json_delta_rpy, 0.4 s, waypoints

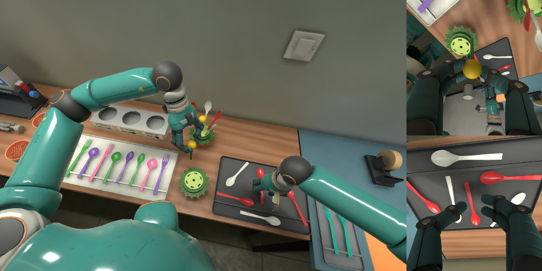R 345 -292 945, 6 -1 -100, -2 100 -1, 23, tips 0 -21 144, 12 19 145, -12 19 145. L 389 -7 1083, -15 -30 -94, 87 -50 2, 20, tips 0 18 145, 12 -21 146, -12 -18 146. Base. Camera 105 -93 1588, 54 10 -84, 25 -97 5

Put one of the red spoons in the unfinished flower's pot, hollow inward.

{"right": {"position": {"x": 12.0, "y": -135.2, "z": -33.4}, "rotation": {"roll": 0.9, "pitch": 2.8, "yaw": 23.5}, "grip": 0.24, "thumb": {"thumb_x": 0.0, "thumb_y": -3.4, "thumb_z": 0.7}, "index": {"index_x": 0.0, "index_y": 4.0, "index_z": 1.0}, "middle": {"middle_x": 0.0, "middle_y": 4.0, "middle_z": 1.0}}, "left": {"position": {"x": -54.8, "y": -29.2, "z": -9.7}, "rotation": {"roll": 0.0, "pitch": 0.1, "yaw": -0.1}, "grip": 0.04, "thumb": {"thumb_x": 0.0, "thumb_y": -32.0, "thumb_z": -17.7}, "index": {"index_x": 0.0, "index_y": 27.1, "index_z": -11.6}, "middle": {"middle_x": 0.0, "middle_y": 25.0, "middle_z": -11.3}}}
